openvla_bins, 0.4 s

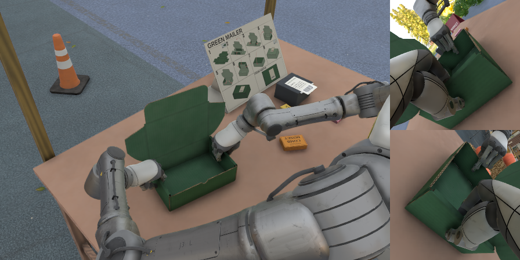R 93 95 1222, -15 57 81, -86 32 -39, 0, tips 16 38 134, 18 58 134, 7 49 66, -11 47 61. L -119 171 1129, 16 41 90, -81 57 -11, 0, tips 17 -39 133, 18 -59 135, 8 -49 66, -11 -47 60. Base. Camera 938, 0 -74 -67

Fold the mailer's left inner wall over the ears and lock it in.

128 128 128 128 128 128 0 127 128 129 128 128 128 128 128 128 128 128 128 130 130 131 106 102 158 0 128 128 128 128 128 128 128 128 128 128 128 128 128 128 128
